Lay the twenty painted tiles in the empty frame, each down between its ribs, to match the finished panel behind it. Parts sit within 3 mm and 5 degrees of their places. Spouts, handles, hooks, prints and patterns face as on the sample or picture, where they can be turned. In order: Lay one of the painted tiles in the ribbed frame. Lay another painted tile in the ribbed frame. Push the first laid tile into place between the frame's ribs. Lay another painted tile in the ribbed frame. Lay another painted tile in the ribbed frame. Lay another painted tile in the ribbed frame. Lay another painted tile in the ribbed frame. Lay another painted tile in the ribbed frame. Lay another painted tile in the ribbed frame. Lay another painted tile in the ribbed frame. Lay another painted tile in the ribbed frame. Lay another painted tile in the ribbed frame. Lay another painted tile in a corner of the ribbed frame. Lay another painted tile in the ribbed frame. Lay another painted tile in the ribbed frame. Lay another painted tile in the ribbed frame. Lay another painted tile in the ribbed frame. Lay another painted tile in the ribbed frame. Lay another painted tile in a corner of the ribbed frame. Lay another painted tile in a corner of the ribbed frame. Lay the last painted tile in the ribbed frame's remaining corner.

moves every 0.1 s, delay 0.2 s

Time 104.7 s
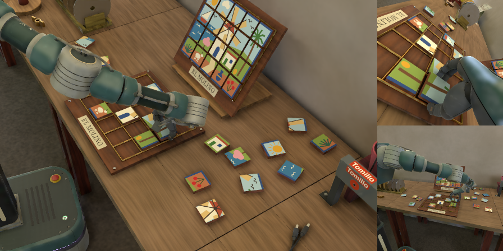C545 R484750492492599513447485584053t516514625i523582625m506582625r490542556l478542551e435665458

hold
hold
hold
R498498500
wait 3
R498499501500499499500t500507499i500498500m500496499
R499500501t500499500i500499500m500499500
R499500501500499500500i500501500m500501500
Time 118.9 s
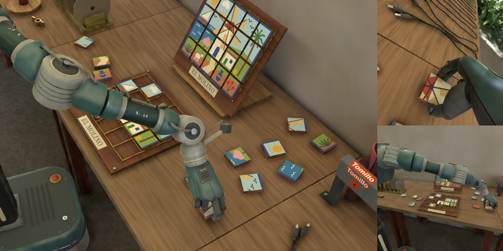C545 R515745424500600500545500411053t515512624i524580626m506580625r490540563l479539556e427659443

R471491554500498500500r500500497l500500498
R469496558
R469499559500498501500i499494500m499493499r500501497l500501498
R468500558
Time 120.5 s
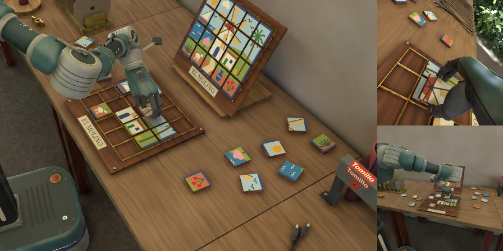C545 R470742512506599492551490415053t515512625i524579625m506579625r490543556l478541551e436668463

R491510515497500498500
R496504506499500499500
hold
hold
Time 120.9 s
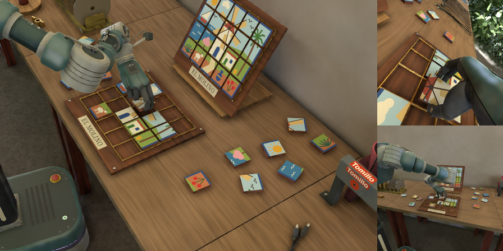C545 R466746520508599487552485416053t515512625i524579625m506579625r490543556l478541551e438673472

R499504500
R498508501500499500500
R498509501
R498506501
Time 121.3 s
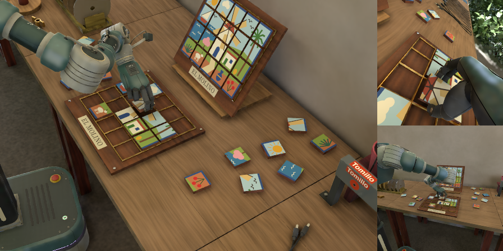C545 R466747520508599488552485416053t515512625i524579625m506579625r490543556l478541551e437673472

R499503500
hold
hold
hold
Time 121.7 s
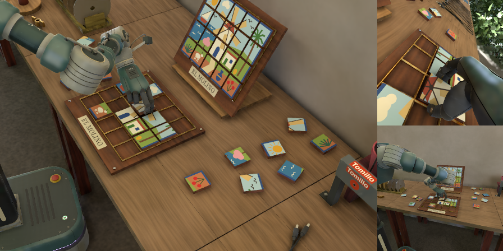C545 R466749520508599488553485416053t515512625i524579625m506579625r490543556l478541551e437674473

R499500501t500511499i499495500m500494499
R500500502500499500500t500504500i500498500m500498500
Rt500499500i500501500m500501500
R499499501t500499500i500501500m500501500
Rt500498500i500502500m500502500
Rt500498500i500503500m500502500
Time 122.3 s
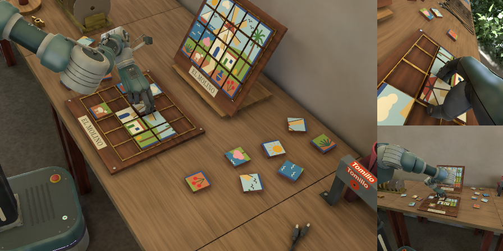C545 R466749520508599488553485417055t515510625i524580626m506580626r490543556l478541551e437674473

R499494500t500495500i500506500m500507500r500499501l500499501
R498488502500499500500t500494500i500508500m500509500r500497503l501498503
R493483509501495500500t500496500r500498506l500498505
R485482519502489501500
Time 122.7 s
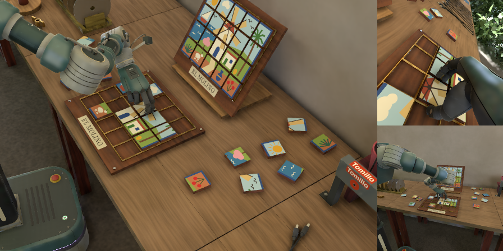C545 R466748520508599488553485417064t515506625i524585626m506585626r490542556l478541551e437674472

R475486534503481502500r500500503l500500502e506494509
R467491547503474503500r500500502l500501503
R462496556503469504500r500500502
R460498558503467505500r500500502e505502528
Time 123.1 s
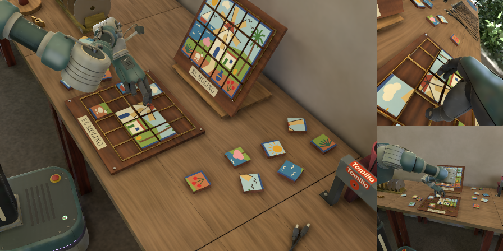C545 R460742530508599492568489428071t515504625i524590626m506590626r490540562l478539556e439672476

R459499558502466504500r500500502l501500501e505501532
R459499559502466504500r500500502e504501536
R458500559501467503500r500500502l501500501e502502539
R460500559501467503500l500499501e501500540
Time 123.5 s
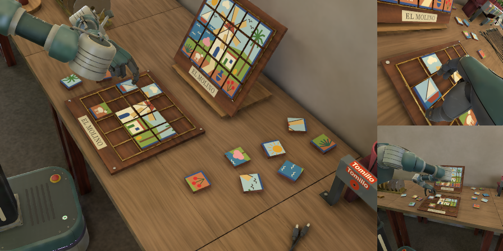C545 R444742553504600498594495465071t515504625i524590626m506590626r490540564l478540558e441673489

R461503556500468502500e498500540
R464508551500471501500e496501537
R472513539501478501500e494503529
R482515527501485501500
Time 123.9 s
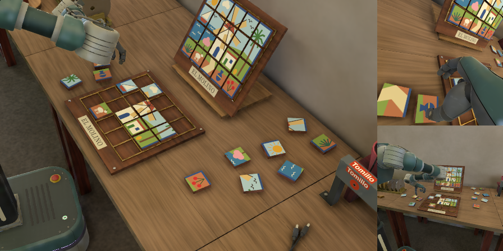C545 R429742576501600499600499509071t515503625i524590626m506590626r490540566l478539559e440673505

R491510513
R496504504500498500500
hold
R499500500
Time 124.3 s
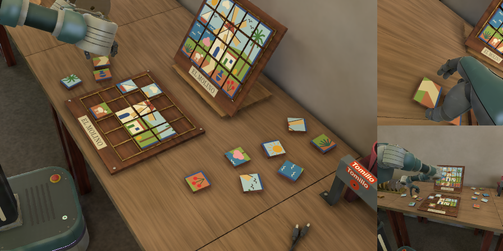C545 R423747586500600500596500527071t515503625i524590626m506590626r490540566l478539559e439675511

hold
R499506501
R499517501
R499523501
R500519501
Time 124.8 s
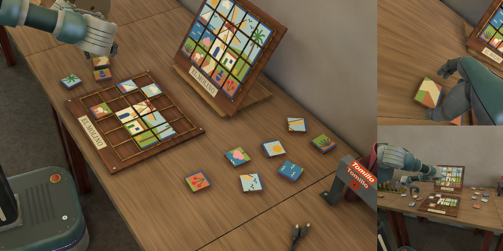C545 R423749586500600500596500527071t515503625i524590626m506590626r490540566l478539559e438676511

R499511501
hold
R499502500
Rm501500500
